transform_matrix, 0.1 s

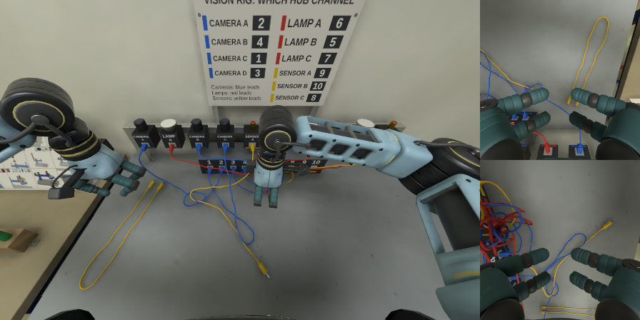R 379 -67 177, 1 0 -100, -99 11 -1, 25, tips 19 -21 109, 19 21 109, -19 21 109, -19 -21 109. L 350 291 235, 0 -1 -100, 0 100 -1, 25, tips 19 21 109, 19 -21 109, -19 -20 109, -19 20 109. Base. Head 0 47. Camera 133 1 575, 68 0 -73, 0 -100 0
right matrix: -0.114 -0.993 0.007 0.379 -0.993 0.114 0.002 -0.067 -0.003 -0.007 -1.000 0.177; gripper: 0.025; thumb: 0.019 -0.021 0.109; index: 0.019 0.021 0.109; middle: -0.019 0.021 0.109; ring: -0.019 -0.021 0.109
left matrix: -1.000 0.000 -0.003 0.350 0.000 1.000 -0.006 0.291 0.003 -0.006 -1.000 0.235; gripper: 0.025; thumb: 0.019 0.021 0.109; index: 0.019 -0.021 0.109; middle: -0.019 -0.020 0.109; ring: -0.019 0.020 0.109
base: 0.000 0.000 0.000
head: 0.000 0.815

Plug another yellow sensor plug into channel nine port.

right matrix: 0.283 -0.959 -0.003 0.356 -0.959 -0.283 0.002 -0.067 -0.003 0.003 -1.000 0.162; gripper: 0.026; ring: -0.019 -0.021 0.110
left gripper: 0.026; index: 0.019 -0.022 0.109
